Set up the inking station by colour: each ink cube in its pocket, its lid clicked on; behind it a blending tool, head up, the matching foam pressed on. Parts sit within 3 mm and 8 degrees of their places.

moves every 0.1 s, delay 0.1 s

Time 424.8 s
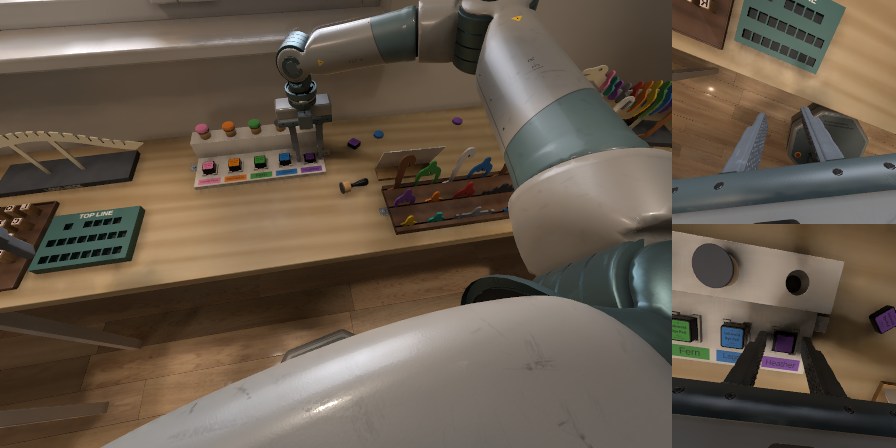C559 R480635389501600501598499518050e559546366 L372596289500600500577500564050e337532211

R508474504503507501500
R517464510506517501500
R531461519510527500500
R547464527512534500500
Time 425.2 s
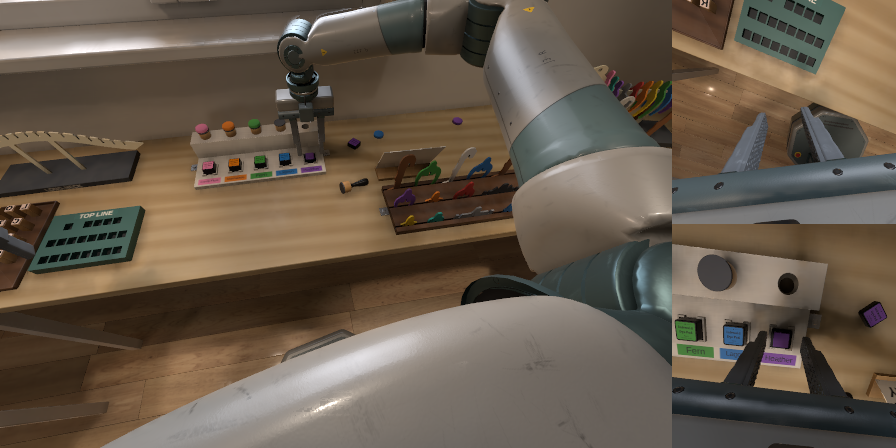C559 R482628390500600503599500511050e562542366 L372596289500600500577500564050e337532211

R558479533513538498500e534482493
R563500535513540497500e529491494
R558518532512538495500e518503497
R549529526511533494500e507511500
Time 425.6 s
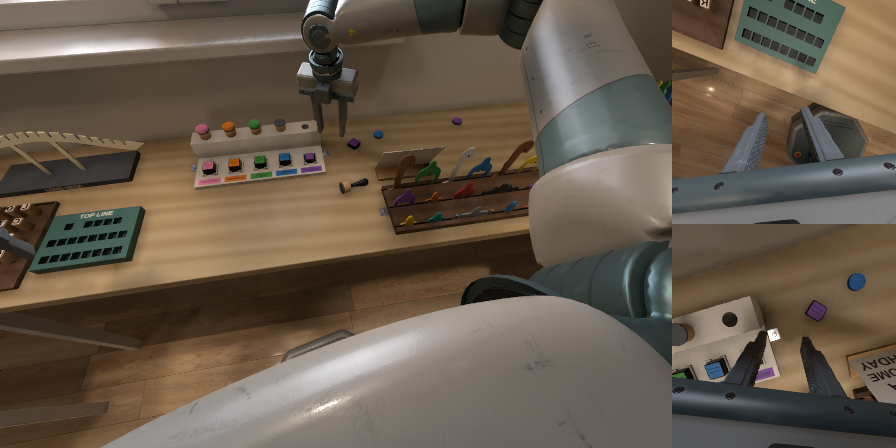C559 R498620400505598517595500469050e574536364 L372596289500600500577500564050e337532212

R535529518508525495500
R524523511505515497500
R514514506
hold
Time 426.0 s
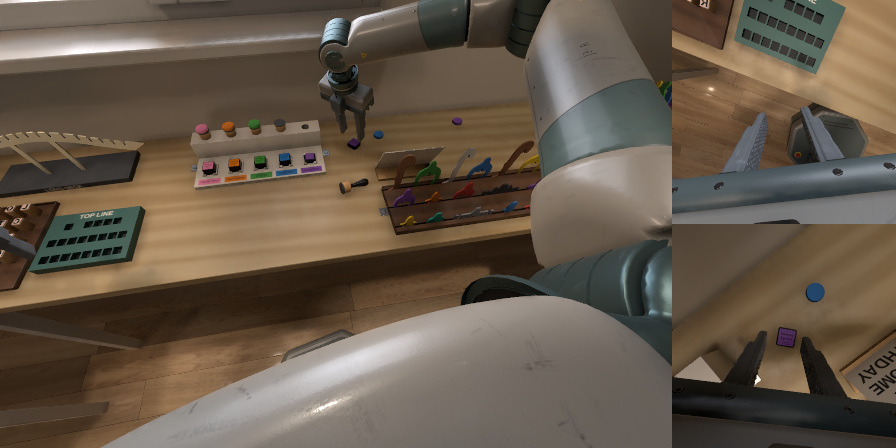C559 R512630408517596523580500440050e576539364 L372596289500600500577500564050e337532211

hold
R501500500
hold
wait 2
R501506499501500500500
